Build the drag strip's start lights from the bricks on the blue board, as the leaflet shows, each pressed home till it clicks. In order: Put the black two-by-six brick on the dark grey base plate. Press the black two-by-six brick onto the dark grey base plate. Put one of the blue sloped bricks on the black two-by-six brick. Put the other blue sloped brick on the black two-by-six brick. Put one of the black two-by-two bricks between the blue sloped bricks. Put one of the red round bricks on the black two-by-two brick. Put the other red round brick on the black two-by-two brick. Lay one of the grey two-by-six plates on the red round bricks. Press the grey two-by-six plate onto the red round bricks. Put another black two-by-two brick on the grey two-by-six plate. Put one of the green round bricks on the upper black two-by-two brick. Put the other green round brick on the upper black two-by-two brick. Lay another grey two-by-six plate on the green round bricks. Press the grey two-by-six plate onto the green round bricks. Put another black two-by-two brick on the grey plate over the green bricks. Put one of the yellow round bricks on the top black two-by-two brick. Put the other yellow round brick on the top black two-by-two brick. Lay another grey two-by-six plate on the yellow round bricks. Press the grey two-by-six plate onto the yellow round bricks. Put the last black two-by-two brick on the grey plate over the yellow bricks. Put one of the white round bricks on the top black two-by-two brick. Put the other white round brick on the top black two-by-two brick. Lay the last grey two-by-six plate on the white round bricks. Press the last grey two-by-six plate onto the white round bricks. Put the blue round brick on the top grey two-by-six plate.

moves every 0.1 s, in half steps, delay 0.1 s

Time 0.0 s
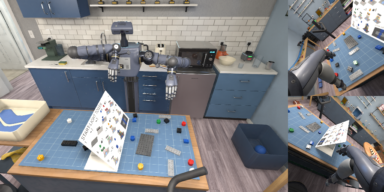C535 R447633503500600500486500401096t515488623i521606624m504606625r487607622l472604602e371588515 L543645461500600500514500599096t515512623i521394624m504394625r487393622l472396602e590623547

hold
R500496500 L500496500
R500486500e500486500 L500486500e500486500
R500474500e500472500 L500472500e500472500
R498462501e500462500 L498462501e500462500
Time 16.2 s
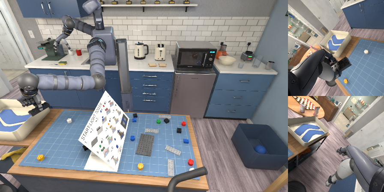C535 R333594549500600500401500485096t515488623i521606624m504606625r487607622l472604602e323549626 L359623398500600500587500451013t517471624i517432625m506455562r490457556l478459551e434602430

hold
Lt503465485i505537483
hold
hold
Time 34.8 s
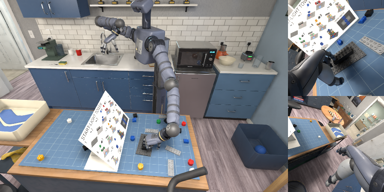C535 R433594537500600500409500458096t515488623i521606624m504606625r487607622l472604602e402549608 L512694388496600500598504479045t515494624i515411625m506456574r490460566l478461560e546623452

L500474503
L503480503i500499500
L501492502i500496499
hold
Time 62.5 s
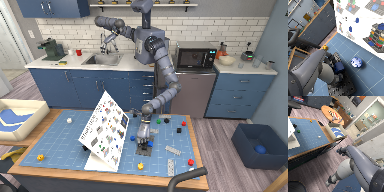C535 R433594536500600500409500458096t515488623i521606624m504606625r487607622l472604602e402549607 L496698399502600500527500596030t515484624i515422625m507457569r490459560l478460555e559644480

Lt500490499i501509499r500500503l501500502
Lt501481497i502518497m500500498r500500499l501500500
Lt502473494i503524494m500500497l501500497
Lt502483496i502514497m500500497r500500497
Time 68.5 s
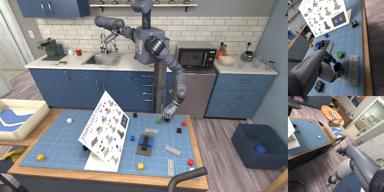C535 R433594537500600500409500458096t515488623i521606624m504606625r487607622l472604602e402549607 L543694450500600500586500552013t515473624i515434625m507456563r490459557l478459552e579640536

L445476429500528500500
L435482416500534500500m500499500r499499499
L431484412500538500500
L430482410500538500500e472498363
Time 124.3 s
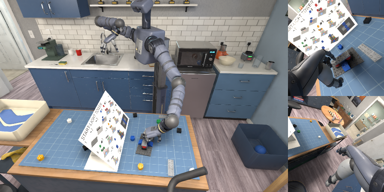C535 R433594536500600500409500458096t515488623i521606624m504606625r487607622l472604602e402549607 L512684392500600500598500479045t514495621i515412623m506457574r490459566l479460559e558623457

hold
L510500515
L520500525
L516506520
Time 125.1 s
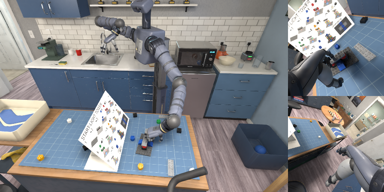C535 R433594537500600500409500458096t515488623i521606624m504606625r487607622l472604602e402549607 L515687395499600500598501479045t514495621i516413621m506457574r490459566l479460559e561624460

L509550495
L508550494i499498502
L506546495
L503530497t501500500i499498504
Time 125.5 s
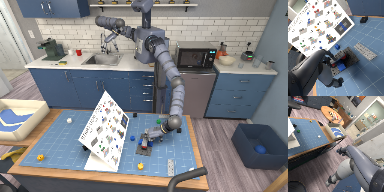C535 R434594539500600499409499458096t515488623i521606624m504606625r487607622l472604602e402549607 L515688395495600499597505478045t514495621i515413620m506457574r490459566l479460559e558625459

L500512500
L497500500
L497492500
L497484500i499496501
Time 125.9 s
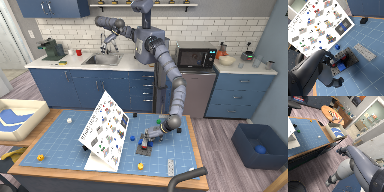C535 R433594536500600500409500458096t515488623i521606624m504606625r487607622l472604602e402549607 L515687396498600500598502479045t515495621i515413623m506457574r490459566l479460559e560625460

L498480501i500499500
L500484503i501501499
Lt499500500i501502498
hold
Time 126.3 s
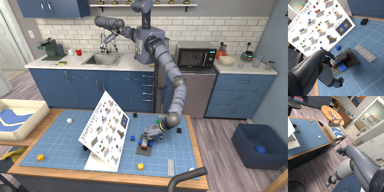C535 R433594537500600500409500458096t515488623i521606624m504606625r487607622l472604602e402549608 L515684396500600500598500479046t515495621i515411623m506457574r490459566l479460559e562624460

hold
hold
hold
hold
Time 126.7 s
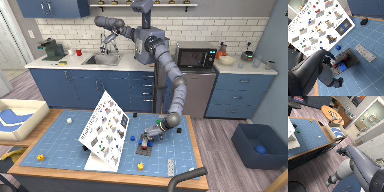C535 R433594536500600500409500458096t515488623i521606624m504606625r487607622l472604602e402549607 L515684395500600500598500479045t514495621i515412622m506457574r490459566l479460559e562624460

Lt501502500i500497501
Lt502507502i500491503
Lt502513502i500490503
Lt502513502i500487501
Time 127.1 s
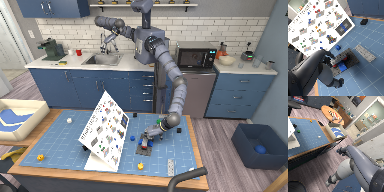C535 R433594536500600500409500458096t515488623i521606624m504606625r487607622l472604602e402549607 L515684396500600500598500479053t515499623i515405624m506457574r490459566l479460559e562624460

Lt501510500i500491499
Lt499505499
hold
hold
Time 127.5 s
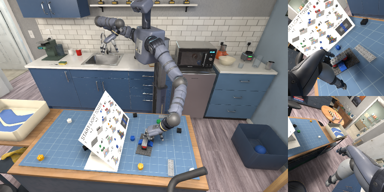C535 R433594536500600500409500458096t515488623i521606624m504606625r487607622l472604602e402549607 L515684396500600500598500479071t516511623i515394624m506457574r490459566l479460559e562624460

L500482500t499491501i500504501
L500466503t500483502i500512502
L493464516500506500500t500484501i500511501
L483472537500516500500t500487500i500514500e519492508
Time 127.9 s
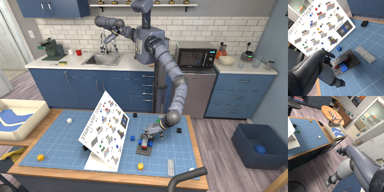C535 R433594536500600500409500458096t515488623i521606624m504606625r487607622l472604602e402549607 L515680396500600500598500478055t515500625i515403625m506457574r490459566l479460559e563623460

L469488566500530500500t500489500i500512500e520502515
L456504592500540500500t500493500i500513500e518512522
L450516607500546500500t500493500i500506500e513518523
L447520612501550502500t500496500i500505500e507516518
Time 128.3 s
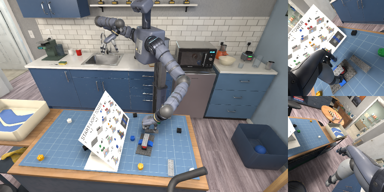C535 R433594536500600500409500458096t515488623i521606624m504606625r487607622l472604602e402549607 L507678412500600499590499456035t515488624i515418625m506457574r490459566l479460559e568623463

L445522614503552500500i500503500
L445522614503550500500t501494499i501510499m500500499r500500499
L445522614501550502500t500499500i500502500m501500500r500501500
L447520612501550502500t500492499i500508499m500500499r500500499
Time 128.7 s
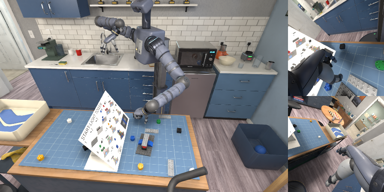C535 R433594536500600500409500458096t515488623i521606624m504606625r487607622l472604602e402549607 L496683437501600500567500426026t515482624i516425625m506457574r490460566l479460559e568626466

L447520612501550502500t499502500i499496500m500500501r500500501
L449520608500548500500t500503500
L458516588500540500500i500495501
L468510562501528502500
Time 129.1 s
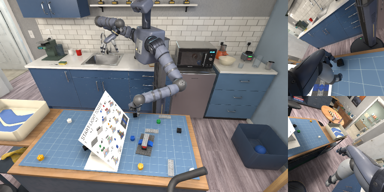C535 R433594536500600500409500458096t515488623i521606624m504606625r487607622l472604602e402549607 L485687460501600499536499407028t515483624i515423625m506457575r490460566l479460559e563630465

L484506534501514502500
L496502511
hold
hold
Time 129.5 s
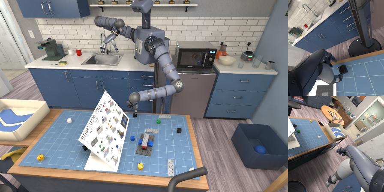C535 R433594536500600500409500458096t515488623i521606624m504606625r487607622l472604602e402549607 L482688466500600500527500404030t515484624i515422626m506457575r490460566l479460559e559632465

hold
hold
hold
hold
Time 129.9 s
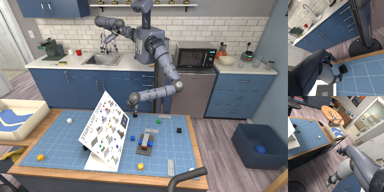C535 R433594536500600500409500458096t515488623i521606624m504606625r487607622l472604602e402549607 L482688466500600500527500404030t515484624i515422626m506457575r490460566l479460559e559632465

hold
L498522501500508500500
L497542503500514500500t500496500i500504500
L498546501500512500500t500491499i500509499m500500499r500500499
L500538500t500497500i500503500
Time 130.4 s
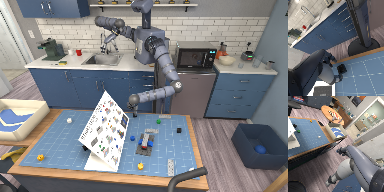C535 R433594536500600500409500458096t515488623i521606624m504606625r487607622l472604602e402549607 L482693467500600500522500402029t515484624i515423626m506457575r490460566l479460559e557634465

L500524500t500497500i500505500
Lt500498501i500504500
Li500505500
Lt500496500i500505500
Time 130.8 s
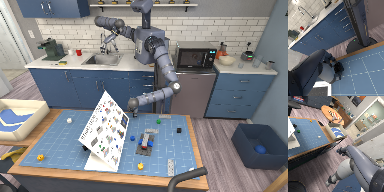C535 R433594536500600500409500458096t515488623i521606624m504606625r487607622l472604602e402549607 L482698466500600500520500402020t515478624i515430625m506457574r490460566l479460559e555635466

Lt500495500i500505500
Lt500497499i500503499
Lt501483496i502516495m500500499r500500499l500500499
Lt503469489i505530488m500500497r500500497l500500497
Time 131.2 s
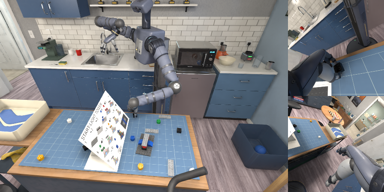C535 R433594536500600500409500458096t515488623i521606624m504606625r487607622l472604602e402549607 L482698466500600500520500402016t515476625i515432626m506457574r490460566l479460559e555635466

Lt504462484i506536483
Lm500500497r500500497
Lt504462484i507537483m500500497r500500497l501499498
Li506537482m500500497l501499498
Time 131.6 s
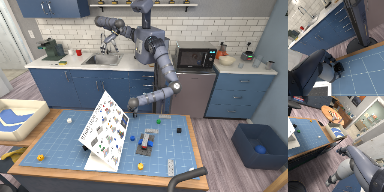C535 R433594536500600500409500458096t515488623i521606624m504606625r487607622l472604602e402549607 L482698466500600500520500402013t515474624i516434625m506457571r490460563l479460556e555635466

Lm500500497r500500497l500499498
hold
L500498500m500500497r500499497l500500498
L500486500
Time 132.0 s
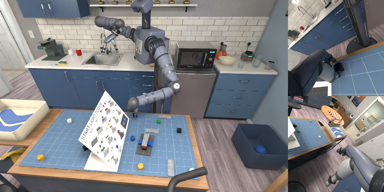C535 R433594536500600500409500458096t515488623i521606624m504606625r487607622l472604602e402549607 L482698466500600500520500402013t515473624i516434625m506456567r491460559l479459554e555635466

L500472497500498500500m500500497l500499498
L506464485500492500500m500499498r499499498
L512460467500484500500
L521464437502470499500
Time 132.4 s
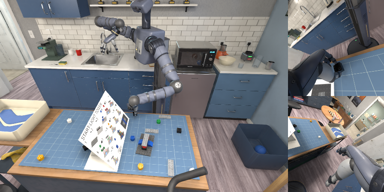C535 R433594536500600500409500458096t515488623i521606624m504606625r487607622l472604602e402549607 L482692464500600500524500403014t515473624i516434625m506456564r490459557l478458552e557633465

L531468408502456499500m500499499r500498499l500500499
L536472391500448500500
L536474389500446500500
L536474389500446500500
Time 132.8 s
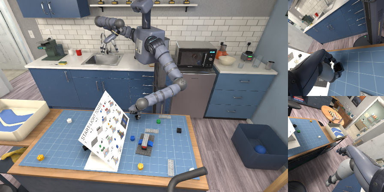C535 R433594536500600500409500458096t515488623i521606624m504606625r487607622l472604602e402549608 L489685444500600501555501416014t515473624i516434625m506455563r490457556l478458551e563628463

L535474387499446498500
L535474387499446498500
L536474389497446500500
L536478391497448500500
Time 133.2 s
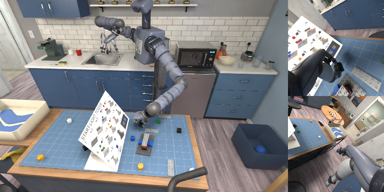C535 R433594536500600500409500458096t515488623i521606624m504606625r487607622l472604602e402549608 L496679419500600501583501445014t515473624i516434625m506455563r490457556l478458551e564625462

L532482400499450498500
L524494421499462498500
L515508449499476498500
L506508475499488498500
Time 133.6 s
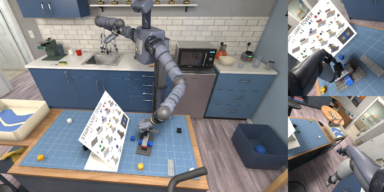C535 R433594536500600500409500458096t515488623i521606624m504606625r487607622l472604602e402549607 L503677400500600501597501474014t515473624i516434625m506455563r490457556l478458551e562622459

L501502492
hold
hold
hold
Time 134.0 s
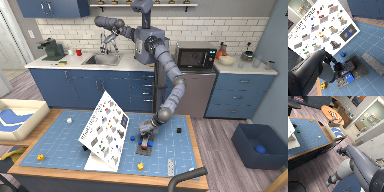C535 R433594536500600500409500458096t515488623i521606624m504606625r487607622l472604602e402549607 L503677398500600500598500478014t515473624i516434625m506455563r490457556l478458551e561622458

hold
hold
L500512503500498500500
L498524504498496501500
L498530504498496501500
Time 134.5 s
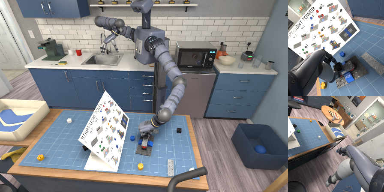C535 R433594536500600500409500458096t515488623i521606624m504606625r487607622l472604602e402549607 L503679398500600500598500479014t515473624i516434625m506455563r490457556l478458551e561623458

L498528501
L500520500t506463484
L500512500
L500506500
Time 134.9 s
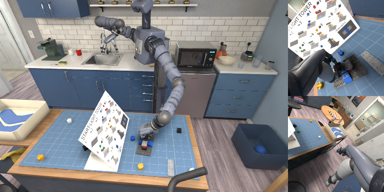C535 R433594536500600500409500458096t515488623i521606624m504606625r487607622l472604602e402549607 L503684398500600500598500480014t516473624i516434625m506455563r490457556l478458551e560625460

hold
hold
hold
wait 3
L500510500
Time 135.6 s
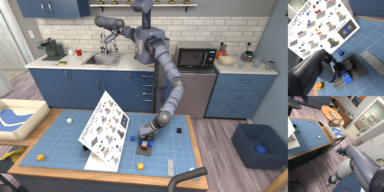C535 R433594536500600500409500458096t515488623i521606624m504606625r487607622l472604602e402549607 L503685398500600500598500480014t516473624i516434625m506455563r490457556l478458551e559625460

L500518500
L500524500
L500528497
L500526497
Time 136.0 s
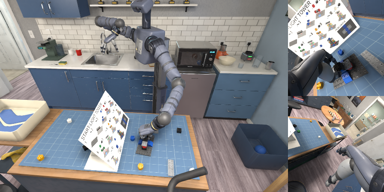C535 R433594537500600500409500458096t515488623i521606624m504606625r487607622l472604602e402549607 L503686398499600499598501480014t516473624i516434625m506455563r490457556l478458551e558626459

Lt503463484
L502516499
L501506502t502471489i504528488
L501506502t501490498i501510498
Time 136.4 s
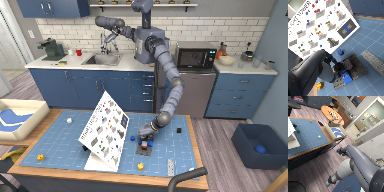C535 R434594537500600499409500458096t515488623i521606624m504606625r487607622l472604602e402549607 L503686398499600499598500480014t515474624i516434625m506455563r490457556l478458551e558626459

L501506502502500499500t500501500i499500500
Lt500502500i499498500
Lt500503500i500497500
Lt500504500i500497500
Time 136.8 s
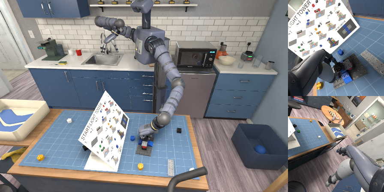C535 R433594537500600500409500458096t515488623i521606624m504606625r487607622l472604602e402549608 L503686398500600500598500480018t516476624i516432626m506455563r490457556l478458551e559626459

Lt500507500i499493500m500501505r500502504l500502504
Lt500505500i499495500m500502507l500501503
Lt499502500m500501508r500502507l501502506
Lm500500506r500500504l501500503
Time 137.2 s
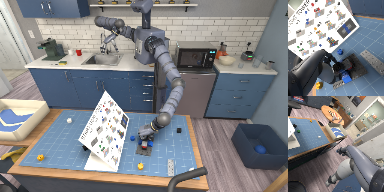C535 R433594536500600500409500458096t515488623i521606624m504606625r487607622l472604602e402549607 L503687398500600500598500480026t516482624i516426626m506456567r490458559l478460553e559626460

Lm500500505r500500502l500500503
Lr500500502l500500502
hold
Lr500500502
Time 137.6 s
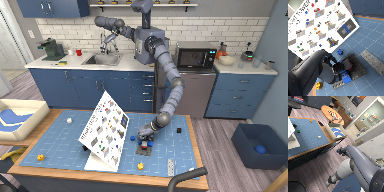C535 R433594536500600500409500458096t515488623i521606624m504606625r487607622l472604602e402549607 L503686398500600500598500480026t515482624i515425626m506457574r490459563l478460557e559626460

Lr500500502l501500501
L498496501t500502500i499497500
L500482500r500501501
L501466502i500498500r500501501l500500501
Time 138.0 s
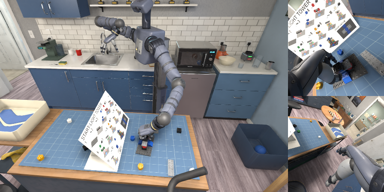C535 R433594536500600500409500458096t515488623i521606624m504606625r487607622l472604602e402549607 L503686398500600500598500480027t515482624i515424626m506457574r490459565l479460559e559626460

L505456509500504500500
L511456520500512500500
L522474544500526500500
L533496566500538500500
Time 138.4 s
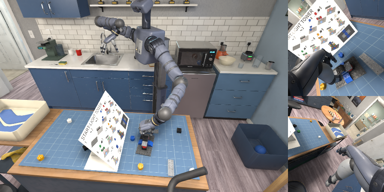C535 R433594536500600500409500458096t515488623i521606624m504606625r487607622l472604602e402549607 L504677401500600499596500474029t515484624i515423626m506457574r490460566l479460560e563623460

L543514589500550500500e542500533
L549524602502558499500e546500538
L554530608503562500500e544502542
L554530608503562500500e542500543
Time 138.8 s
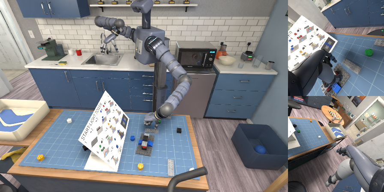C535 R433594536500600500409500458096t515488623i521606624m504606625r487607622l472604602e402549607 L514681421500600499579499439029t515484624i515423626m506457574r490460566l479460560e572623467

L553530607502562499500
L549530602502560499500
L541524583503548500500
L531516560503534500500
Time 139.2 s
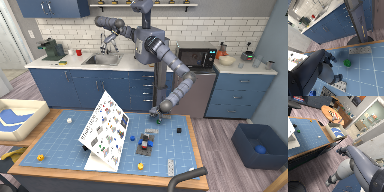C535 R433594536500600500409500458096t515488623i521606624m504606625r487607622l472604602e402549607 L525687443500600499545500411029t515484624i515423626m506457574r490460566l479460560e581623476

L515508531500518500500
L503504510500506500500
hold
hold
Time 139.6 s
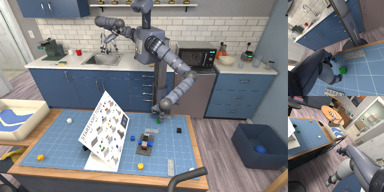C535 R433594536500600500409500458096t515488623i521606624m504606625r487607622l472604602e402549607 L528688449500600500534500406029t515484624i515423626m506457574r490460566l479460560e584622480

hold
hold
hold
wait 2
L500520497
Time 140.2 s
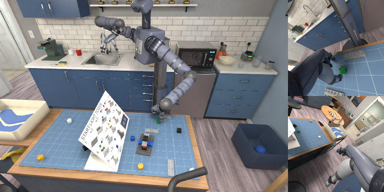C535 R433594536500600500409500458096t515488623i521606624m504606625r487607622l472604602e402549607 L528688449500600500535500406029t515484624i515423626m506457574r490460566l479460560e584622480

L502542496t500497500i500503500
L502548499t501492499i501507499m500500499r500500499l500500499
L500540500t500497500i500503500m499500500r500499500l500501500
L500522500t500496500i500505500r499500500
